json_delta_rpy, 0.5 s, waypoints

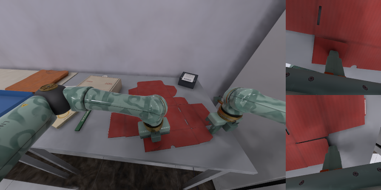R 449 -333 17, 0 -1 -100, 14 -99 1, 0. L 409 -52 22, 2 -11 -99, 13 -98 12, 0. Base. Head 0 40. Camera 213 -1 443, 76 0 -64, 0 -100 0

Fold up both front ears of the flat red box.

{"right": {"position": {"x": -1.1, "y": 13.3, "z": 24.4}, "rotation": {"roll": 12.9, "pitch": 1.7, "yaw": 0.5}}, "left": {"position": {"x": 0.5, "y": -1.1, "z": -7.5}, "rotation": {"roll": -0.6, "pitch": 0.0, "yaw": 0.0}}, "base": {"forward": -0.2, "left": -0.1, "turn_left": 0.0}}
